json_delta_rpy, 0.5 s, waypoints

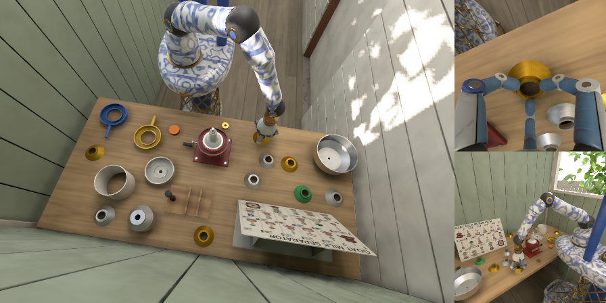R 295 427 20, 0 0 -100, 77 64 0, 36, tips 0 -27 132, 22 12 131, -22 13 131. Base. Camera 800 271 942, -39 0 -92, -16 99 6

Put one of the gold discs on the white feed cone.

{"arm": {"position": {"x": 14.1, "y": -27.7, "z": 78.9}, "grip": 0.15, "thumb": {"thumb_x": 0.0, "thumb_y": 4.7, "thumb_z": -1.7}, "index": {"index_x": -6.0, "index_y": -2.6, "index_z": -2.1}, "middle": {"middle_x": 5.6, "middle_y": -3.1, "middle_z": -2.3}}, "base": {"forward": -0.3, "left": 0.1, "turn_left": 0.0}}
